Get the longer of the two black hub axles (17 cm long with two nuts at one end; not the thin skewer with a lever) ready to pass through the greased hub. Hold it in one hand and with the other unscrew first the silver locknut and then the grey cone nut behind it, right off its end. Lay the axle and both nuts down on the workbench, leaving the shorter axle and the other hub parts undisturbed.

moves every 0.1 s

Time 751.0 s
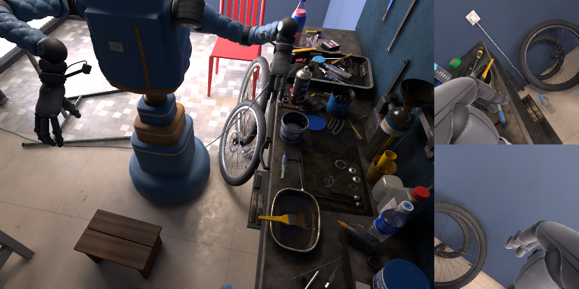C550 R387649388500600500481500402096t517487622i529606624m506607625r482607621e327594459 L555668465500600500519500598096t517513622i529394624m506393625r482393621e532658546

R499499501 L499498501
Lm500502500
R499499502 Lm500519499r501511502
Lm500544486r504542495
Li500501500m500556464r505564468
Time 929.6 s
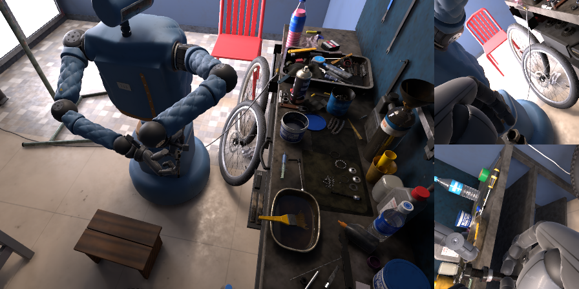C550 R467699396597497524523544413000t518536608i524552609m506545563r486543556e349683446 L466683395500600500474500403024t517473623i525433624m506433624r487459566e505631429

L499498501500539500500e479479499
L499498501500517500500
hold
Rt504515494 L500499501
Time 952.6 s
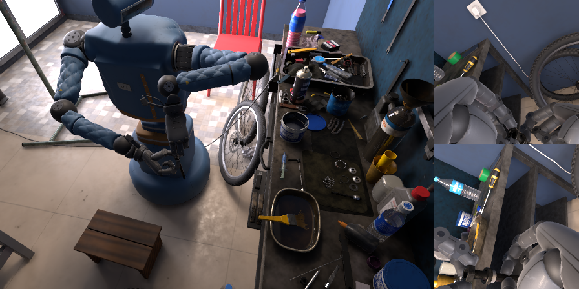C550 R466699396597496524524544413000t516536608i524552609m506545563r486543556e348683445 L465684396499600500462499592008t517466623i525440625m506443623r487458559e530632448

L499495501m500503499
L500494502499498499500
L499494501t503490497i499510497
Lr500499499
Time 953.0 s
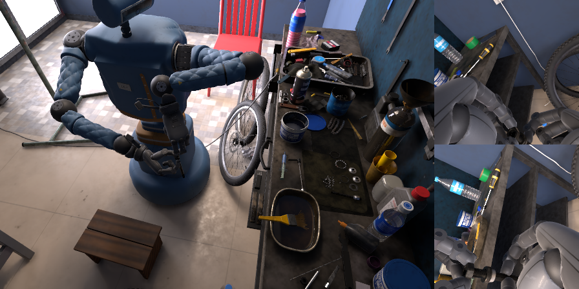C550 R467698396597496525524544413000t517536608i524552609m506545563r486543556e348683445 L465683396500600499452500588006t516464623i525439625m506446622r487458557e527630446

Lt503491498
L499496501t503492498i499509497m500499500
Lt503493498i499508497
L499499501t503494498i499507498m500498501
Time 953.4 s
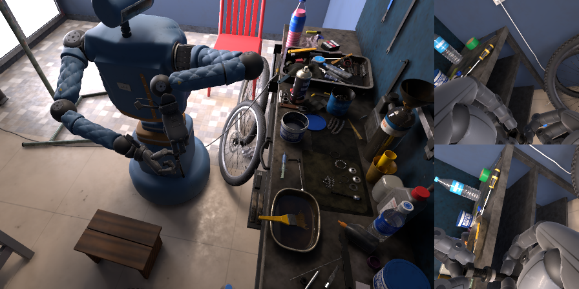C550 R467698396597496525524544413000t517536608i524552609m506545563r486543556e348683445 L465682396500600499452501588006t516465623i525439625m506445622r486457556e527630446

hold
Lt501497499i500502500r500501501
L500500502t500498500
Lt500498500i500501500m500501500
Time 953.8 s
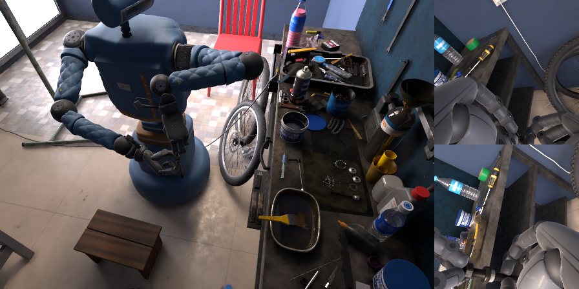C550 R467699396597496525524544413000t517536608i524552609m506545563r486543556e348683445 L465682396500600499452501588000t518460621i524445623m506444623r486457557e527630446

L499500502t499500500i500499500m500499500r500500501
L499499502502500499500t499507501i501494501m500494501r500501505
Lt499513502i501489501m500490501r500501505
L499500502501501500500t500514502i501488501m500490501r500501505
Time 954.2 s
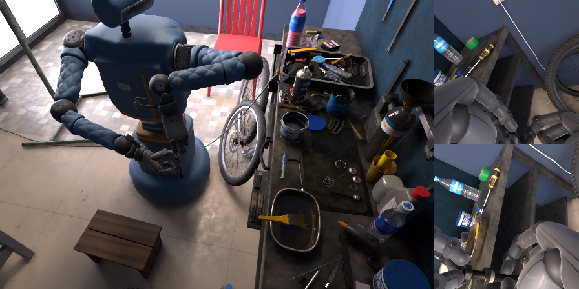C550 R467699396597496525524544413000t517536608i524552609m506545563r486543556e348683445 L465682396500600500452500588003t517461622i524442624m506441624r487458560e526629446

Rt507515494 L500500502500515500500t500513502r500501505
L500500502500535500500t500507501r500501505
L500499503500545500500t500502500i500499500
L500498503500546501500t500499500e525521527
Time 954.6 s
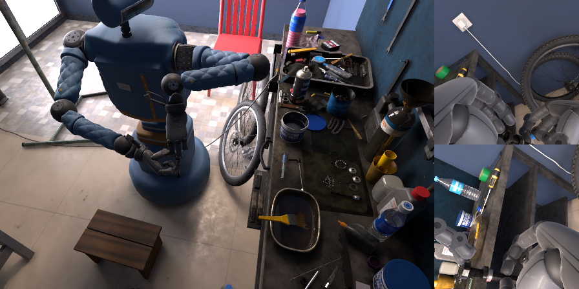C550 R467699396597496525524544413000t518536608i524552609m506545563r486543556e348683445 L465682396501600501485499599026t517475624i525433624m506433624r487460566e535637453

L500498502500544501500
L500498501499543501500
L500499501500542500500
L500498501500540500500
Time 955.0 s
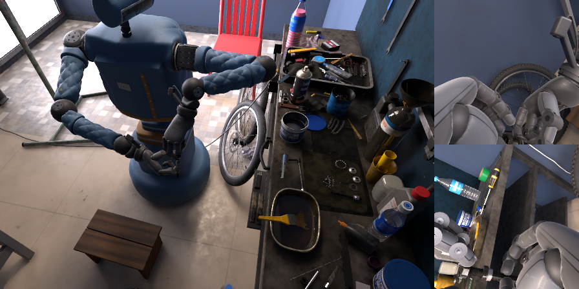C550 R467699396597496524524544413000t518536608i524552609m506545563r486543556e348683445 L465682396500600501550499587025t517474624i525433624m506433624r487460567e542644461

L500499501499539500500
L500499501499540500500
L500498501500541500500
L500499501500543500500e485504477
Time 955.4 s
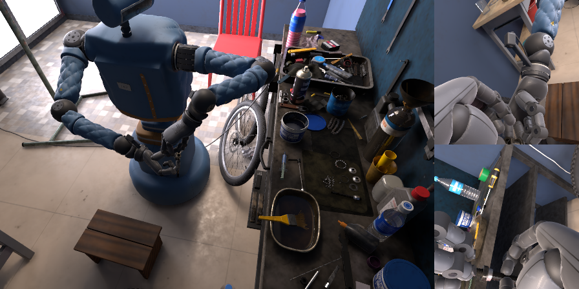C550 R467699396597496524524544413000t518536608i524552609m506545563r486543556e348683445 L465682396500600501594499535025t517474624i525433624m506433624r487460567e540645458

L500499501500546500500
L499499501500548500500
Rt504516493 L499498501499549500500
L499499501499550500500e467495466
